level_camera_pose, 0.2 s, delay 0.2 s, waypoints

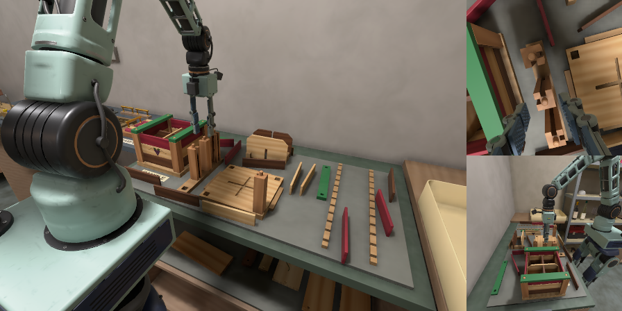R -106 307 762, 0 100 1, 90 0 -44, 45. Base. Camera 496, 0 48 88, 100 1 0
R474577440500600501590500456045 B500500500

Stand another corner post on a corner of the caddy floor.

R474590441500600500590500456045 B500501500
